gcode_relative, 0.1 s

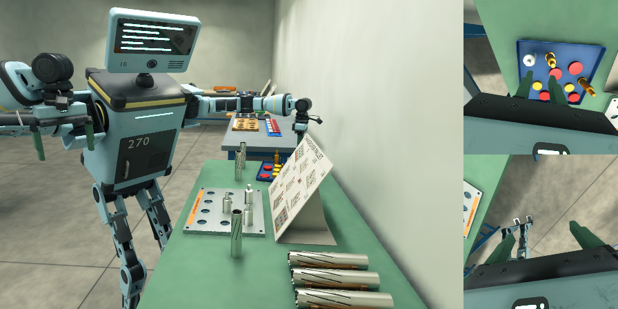R 346 -392 317, 1 1 -100, -1 -100 -1, 110. L 430 674 142, -1 0 -100, 35 -94 0, 32. Base. Camera 1167 -651 542, -64 71 -29, 73 68 2

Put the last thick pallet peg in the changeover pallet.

T2 G91 G1 X-1.5 Y9.1 Z-3.2
